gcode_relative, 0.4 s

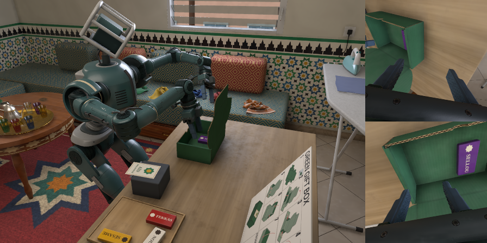R 500 -66 120, 27 1 -96, 0 100 1, 61. L 454 243 143, 30 -57 -76, 22 82 -53, 80. Base. Camera 837 -1051 725, -34 82 -47, 93 37 -2

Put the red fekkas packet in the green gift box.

T1 G91 G1 X-3.8 Y-114.5 Z1.6 A-0.3 B-7.4 C0.2 S60.6
